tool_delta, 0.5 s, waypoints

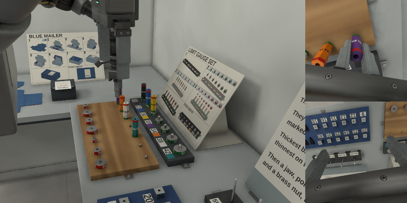R -69 154 513, 0 100 0, -40 0 92, 110. L -135 485 1149, 0 100 0, 22 0 98, 20. Base. Camera 540, 1 41 91, 100 -3 0

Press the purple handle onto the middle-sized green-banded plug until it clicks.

R501500500 L434461445499500521480 B500500500
